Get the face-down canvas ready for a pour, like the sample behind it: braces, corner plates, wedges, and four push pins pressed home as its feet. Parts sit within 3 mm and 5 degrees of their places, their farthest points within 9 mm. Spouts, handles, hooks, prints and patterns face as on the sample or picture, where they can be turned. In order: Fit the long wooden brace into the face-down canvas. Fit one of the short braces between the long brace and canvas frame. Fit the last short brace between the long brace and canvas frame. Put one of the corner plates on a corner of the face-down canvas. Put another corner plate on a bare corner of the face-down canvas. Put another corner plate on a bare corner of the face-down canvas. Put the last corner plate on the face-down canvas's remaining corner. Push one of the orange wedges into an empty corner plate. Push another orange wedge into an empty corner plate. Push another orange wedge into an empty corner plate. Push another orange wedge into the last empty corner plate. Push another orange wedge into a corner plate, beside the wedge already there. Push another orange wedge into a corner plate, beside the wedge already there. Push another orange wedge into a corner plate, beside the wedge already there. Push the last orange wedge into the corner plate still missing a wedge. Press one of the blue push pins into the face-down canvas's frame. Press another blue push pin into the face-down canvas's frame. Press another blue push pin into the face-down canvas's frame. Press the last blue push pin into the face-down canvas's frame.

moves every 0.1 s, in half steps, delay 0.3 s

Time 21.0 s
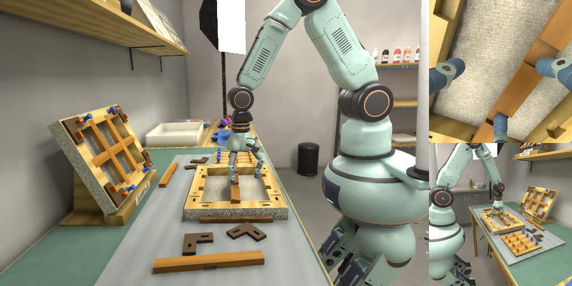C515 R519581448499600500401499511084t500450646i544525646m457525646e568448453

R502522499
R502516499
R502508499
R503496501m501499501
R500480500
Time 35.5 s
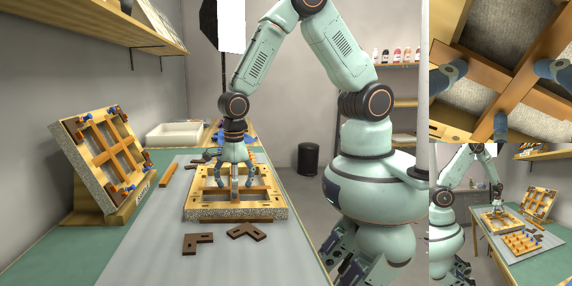C515 R512583431499600500506500600079t500454646i541524646m459524645e563452445

R500480500
R499470498m500500501
R500478500i499500500m500501500
Ri500500499m500501499
hold
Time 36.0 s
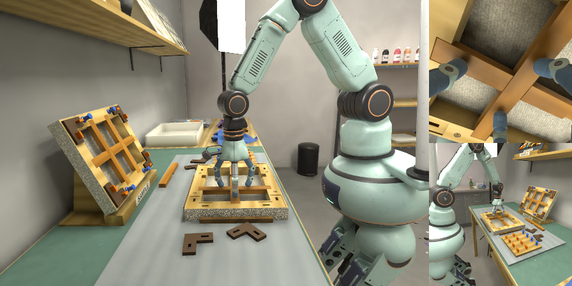C515 R512582431500600500506500600079t500453647i541523647m459523647e565451445

hold
R494488507500496500500t500506500i495497500m505497500
R483478517500488500500t500512500i489494500m510494500
R464478537499474498500t500512500m510494500
R447484558499462498500t500504499i495497499m505497499
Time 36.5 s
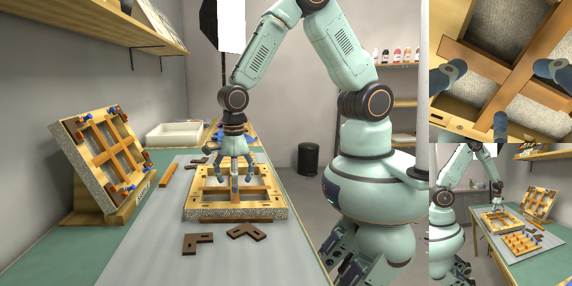C515 R512579431499600500506500600078t500453647i541523647m459523647e566450446

R435490570500456500500t500517495i479488493m521488493
R429492575501450502500t500505499i495497499m505497499
R430496577501448502500t500516495i482490493m518490493
R430500577500448500500t500495502i507504503m493504503
R429502575500450500500
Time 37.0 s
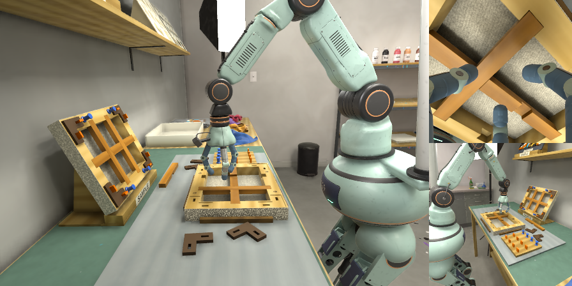C515 R501574442500600499479501598047t500468646i527515645m473515645e563451451

R426504578501448502500
R428506578501448502500
R432508576501448502500
R431510574501448502500
R429512575501450502500
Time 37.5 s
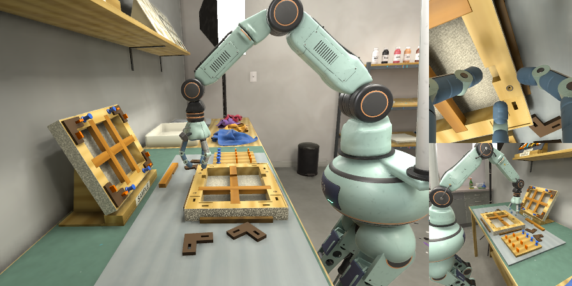C515 R482573464500600499435501576045t500469646i526515646m474515646e552461460

R428518578501450502500
R431522574501450502500
R436526567501454502500
R444530559501460502500
R463532539501474502500
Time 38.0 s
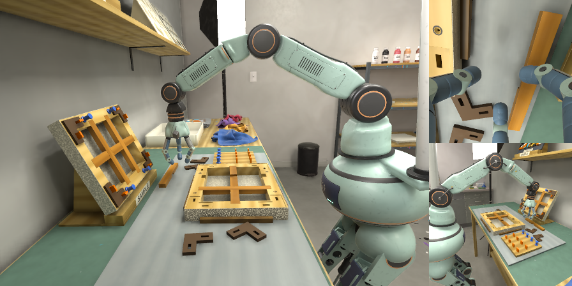C515 R462576485500600499407501537048t500468646i527516646m473516646e540479470

R482530519501488502500
R494518505
hold
hold
hold
